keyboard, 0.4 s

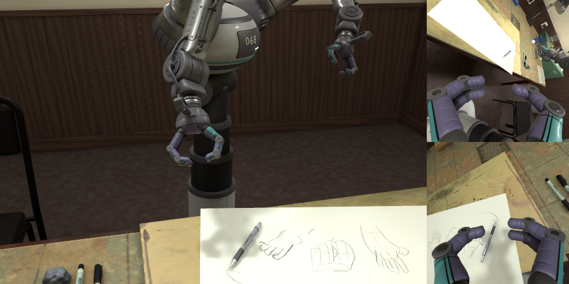R -24 295 570, 14 71 -69, -97 24 5, 24, tips 0 -19 84, 8 16 85, -8 16 85. L 298 227 927, -30 53 -79, -74 -65 -16, 28, tips 0 20 84, 8 -19 85, -8 -19 85. Camera 484, 0 41 91, 100 0 0

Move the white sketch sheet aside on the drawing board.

R> d35 f53 w2 i13 e9 j4 x8 thumb 0 4 -1 index 0 -2 -1 middle 0 -2 -1 L> d34 f47 w20 i11 j9 x4 thumb 0 -4 0 index 0 1 0 middle 0 1 0
